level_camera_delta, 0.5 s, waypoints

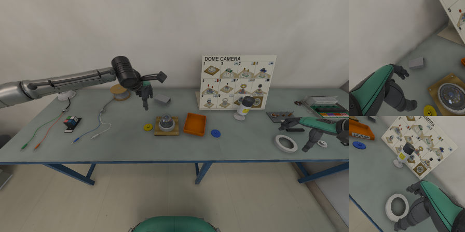R 493 416 261, 0 100 0, -25 0 97, 92, tips 15 -7 124, 21 97 127, 4 102 125, -13 102 122, -28 101 104. L -122 352 414, 1 100 0, -1 0 -100, 67, tips 15 -6 125, 24 -88 126, 6 -88 125, -10 -40 66, -21 -39 59. Base. Head 0 32. Camera 1176, 0 74 68, 100 0 0

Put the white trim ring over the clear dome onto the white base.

R499499499501499500501t500499499i500505499m500500500r500500500l500500500 L405510555501500501501t500501500i500500500m500499500r500500500l500500500 B500499500
